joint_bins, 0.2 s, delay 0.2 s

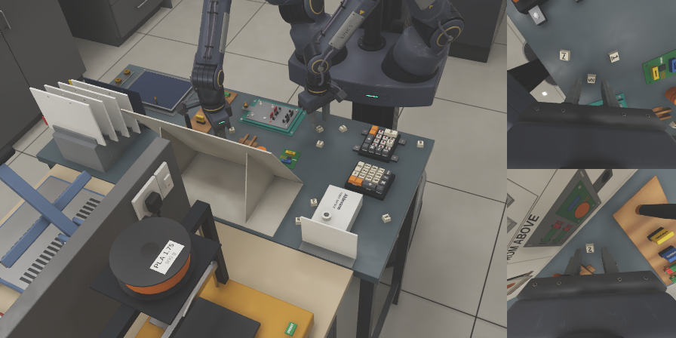R joints 10 38 -2 96 -26 45 49, 486 -306 37, 0 0 -100, -68 -74 0, 36. L joints -45 49 -3 110 -21 37 119, 333 -56 37, 0 0 -100, 85 -53 0, 36. Torso joints 541. Camera 1436 345 1106, -59 -35 -73, -40 91 -11

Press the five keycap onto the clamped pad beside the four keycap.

128 128 128 128 128 128 128 83 128 133 126 128 127 122 129 63 128
